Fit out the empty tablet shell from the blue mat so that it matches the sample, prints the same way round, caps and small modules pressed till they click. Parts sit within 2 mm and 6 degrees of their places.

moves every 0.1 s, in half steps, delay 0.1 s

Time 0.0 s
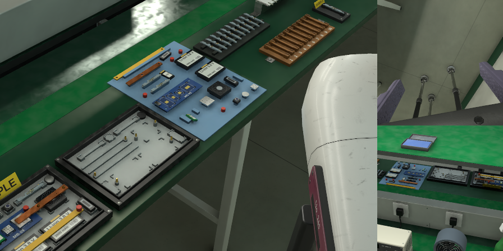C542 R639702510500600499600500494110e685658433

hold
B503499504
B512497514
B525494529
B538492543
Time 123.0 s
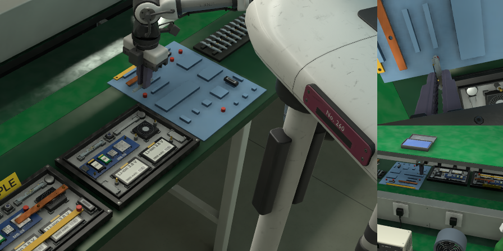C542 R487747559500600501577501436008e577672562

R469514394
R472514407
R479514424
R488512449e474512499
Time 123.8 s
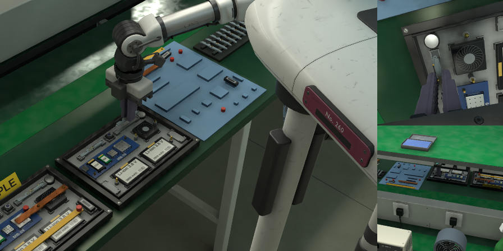C542 R481751536500600500577500436008e567674562

R500504500
R500514502
R498520502
R498520500
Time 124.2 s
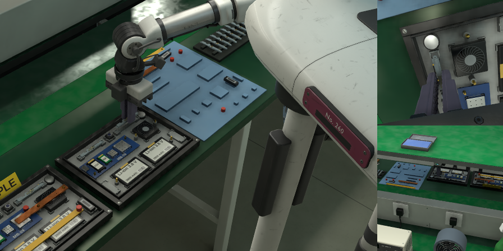C542 R481753536500600500577500436008e566675562

R500518500
R500516500
R500510500
R500504500
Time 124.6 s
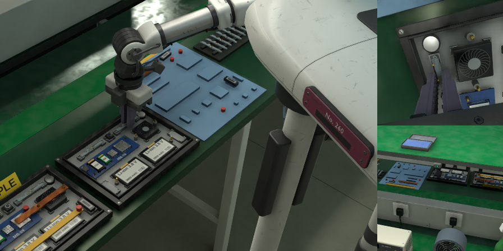C542 R481756536500600500577500436008e566677562

hold
hold
R500502500500500500509
hold
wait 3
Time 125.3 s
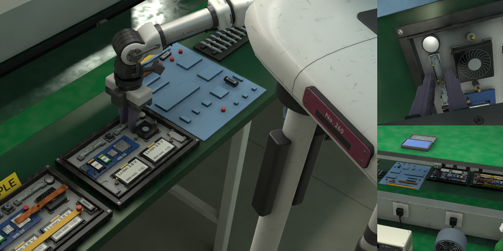C542 R481757536500600500577500436017e566677562

hold
R500490500
R500474500
R504460511
R510458533
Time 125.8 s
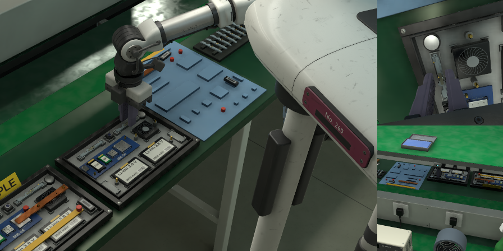C542 R481752537500600500577500436017e567674562

R517468558
R523486580
R526502593
R527512597
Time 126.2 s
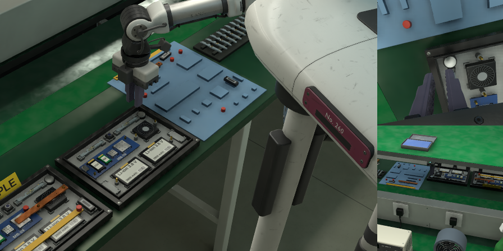C542 R485748552500600500577500436017e575673562

R525518587
R519518569
R512514543
R506506520
